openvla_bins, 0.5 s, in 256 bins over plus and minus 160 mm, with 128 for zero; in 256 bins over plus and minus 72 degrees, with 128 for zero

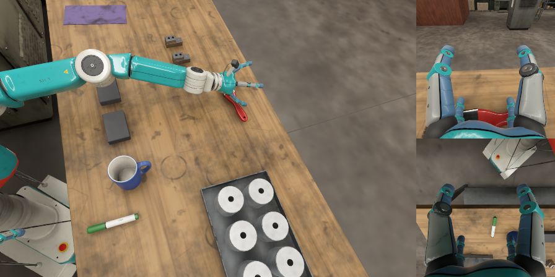R -406 246 421, -11 44 89, 41 -79 44, 126, tips 0 -73 123, 72 0 123, 0 72 123, -72 0 123. L 142 -199 835, 87 -6 50, 49 27 -83, 126, tips 0 73 123, 73 0 123, 0 -73 123, -73 0 123. Camera 1591, 10 -44 -89

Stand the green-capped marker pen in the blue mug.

128 128 128 128 128 128 255 128 128 128 128 128 128 128 128 128 128 128 128 127 131 132 128 128 128 255 128 128 128 128 128 128 128 128 128 128 128 128
